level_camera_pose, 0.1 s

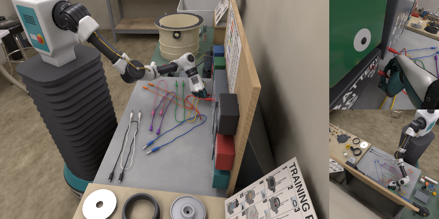R 189 763 1008, 43 90 2, 2 1 -100, 1, tips 20 35 106, 18 57 108, 7 46 62, -10 44 56, -22 42 51. Base. Camera 1583, -3 64 77, 100 5 0
R547691502543590502502501400001t500500500i500500500m500500500r500500500l500500500 B500500500

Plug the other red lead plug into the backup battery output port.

R547691503543590502502502400000t502520487i504482488
